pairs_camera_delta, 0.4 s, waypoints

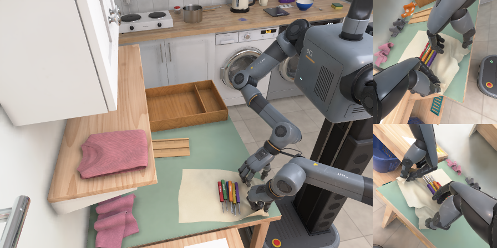R 270 218 1023, 2 77 64, -93 26 -28, 53, tips 17 12 124, 27 82 125, 6 82 125, -16 80 121. L 273 299 933, 26 81 53, 82 11 -57, 0, tips 16 -37 125, 24 -50 125, 6 -49 126, -14 -42 56. Base. Camera 1699, -5 -77 -64

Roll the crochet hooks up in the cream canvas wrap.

R: position x=+1 y=+4 z=+3 grip=-19 thumb thumb_x=+1 thumb_y=+15 thumb_z=-2 index index_x=-1 index_y=-10 index_z=-1 middle middle_x=+0 middle_y=-7 middle_z=-1 ring ring_x=+0 ring_y=-2 ring_z=+0 | L: position x=+0 y=+0 z=+0 thumb thumb_x=+3 thumb_y=-22 thumb_z=-8 index index_x=-1 index_y=+11 index_z=-5 middle middle_x=+0 middle_y=+10 middle_z=-5 ring ring_x=+0 ring_y=+0 ring_z=+1 | base forward=+0 left=+0 turn_left=+0.0
